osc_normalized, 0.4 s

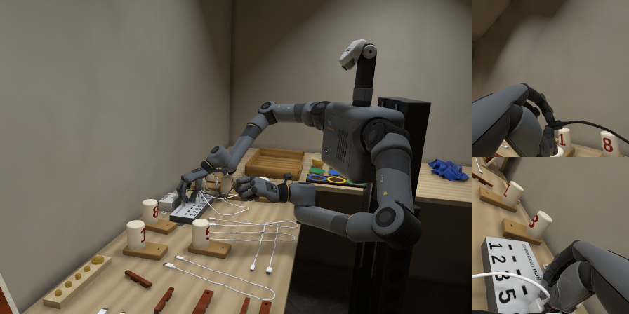R 651 -221 54, 23 6 -97, 93 28 24, 12, tips 17 34 123, 25 61 125, 6 64 125, -13 41 64. L 502 83 184, 80 -37 -47, -60 -42 -69, 0, tips 16 -35 107, 25 -54 109, 6 -44 64, -13 -42 57. Base. Camera 698 1164 607, -17 -95 -26, -99 17 3

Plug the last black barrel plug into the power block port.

[0.003, 0.000, 0.030, 0.000, 0.000, 0.000, 0.46, 0.000, -0.029, 0.002, 0.001, 0.008, -0.001, 0.000, -0.008, -0.001, 0.002, -0.004, 0.011, 0.000, 0.000, 0.000, 0.000, 0.000, 0.000, 1.00, 0.000, 0.000, 0.000, 0.000, 0.000, 0.000, 0.000, 0.000, 0.000, 0.000, 0.000, 0.000, 0.000, 0.000, 0.000]
